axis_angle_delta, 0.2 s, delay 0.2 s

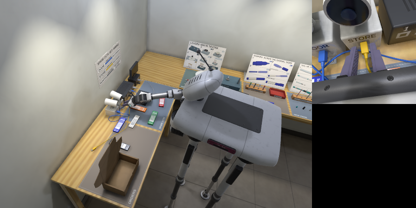R 806 -175 62, 79 9 -61, 14 -99 3, 24. Base. Camera 65 825 1276, 29 -66 -70, -89 -45 6

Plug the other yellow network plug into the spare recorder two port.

position: -3.6 6.0 5.5; rotation: -0.18 0.00 0.98 11.4
base: 0.0 0.0 0.0
